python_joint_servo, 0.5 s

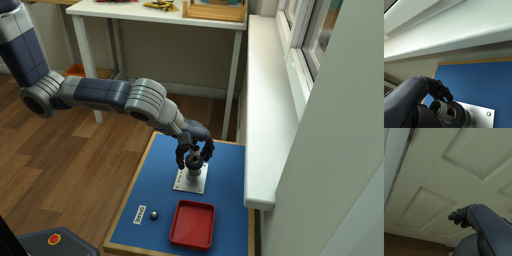R joints 1 34 -9 104 0 -101 8, 533 -162 1025, 0 0 -100, 100 0 0, 96, tips 15 -12 123, 21 106 124, 4 106 125, -13 107 122, -28 104 102. L joints 60 12 -54 93 -21 -81 58, 448 374 827, -1 -1 -100, -45 -89 1, 53, tips 15 -13 125, 25 -81 125, 6 -81 125, -10 -43 56, -22 -41 51. Torso joints 639. Base. Camera 674 -67 1325, -37 69 -62, 87 49 3
right.servo_j([0.023, 0.595, -0.151, 1.807, 0.006, -1.755, 0.133])
right.gripper.move(0.096)
right.move_thumb(0.015, -0.012, 0.123)
right.move_index(0.021, 0.106, 0.124)
right.move_middle(0.004, 0.106, 0.125)
right.move_ring(-0.013, 0.107, 0.122)
right.move_little(-0.028, 0.104, 0.102)
left.servo_j([1.042, 0.207, -0.942, 1.628, -0.369, -1.407, 1.015])
left.gripper.move(0.053)
left.move_thumb(0.015, -0.013, 0.125)
left.move_index(0.025, -0.081, 0.125)
left.move_middle(0.006, -0.081, 0.125)
left.move_ring(-0.010, -0.043, 0.056)
left.move_little(-0.022, -0.041, 0.051)
torso.move(0.639)
base.move(0.000, 0.000, 0.000)

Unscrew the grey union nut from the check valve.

right.servo_j([0.023, 0.594, -0.151, 1.805, 0.005, -1.752, 0.133])
left.servo_j([1.408, 0.132, -0.944, 1.674, 0.272, -1.123, -0.269])
left.gripper.move(0.055)
left.move_thumb(0.015, -0.011, 0.125)
left.move_index(0.024, -0.082, 0.125)
left.move_ring(-0.010, -0.040, 0.065)
left.move_little(-0.021, -0.039, 0.058)
